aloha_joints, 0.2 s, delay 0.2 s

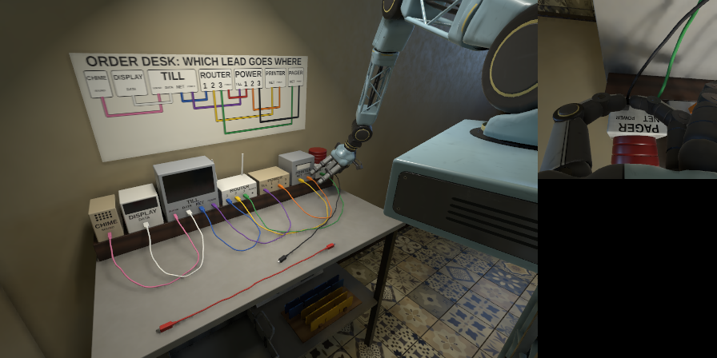R joints 43 64 1 95 -77 -15 -43, 689 -469 894, 47 -7 -88, 16 99 1, 4, tips 0 -14 156, 30 123 158, 0 13 160, -30 124 157. Torso joints 733. Base. Camera 67 530 1366, 68 -62 -40, -68 -73 -2
[0.746, 1.120, 0.016, 1.659, -1.347, -0.265, -0.756, 0.02, 0.000, -0.014, 0.156, 0.030, 0.123, 0.158, 0.000, 0.013, 0.160, -0.030, 0.124, 0.157, 0.733, 0.000, 0.000, 0.000]

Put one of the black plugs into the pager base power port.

[0.743, 1.120, 0.016, 1.659, -1.342, -0.268, -0.761, 0.14, 0.000, -0.027, 0.161, 0.030, 0.127, 0.154, 0.000, 0.018, 0.160, -0.030, 0.124, 0.157, 0.733, 0.000, 0.000, 0.000]
